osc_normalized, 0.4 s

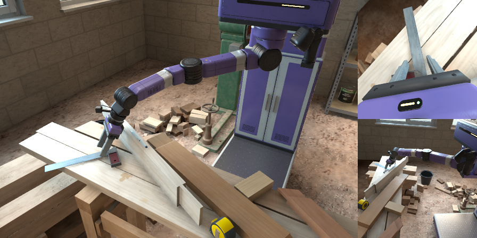R 1000 -481 35, 39 -31 -87, -62 -79 0, 58. Camera 1633 261 781, -73 -41 -54, -50 87 1

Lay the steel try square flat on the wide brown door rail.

[0.002, 0.000, -0.101, 0.000, 0.000, 0.000, -0.06]
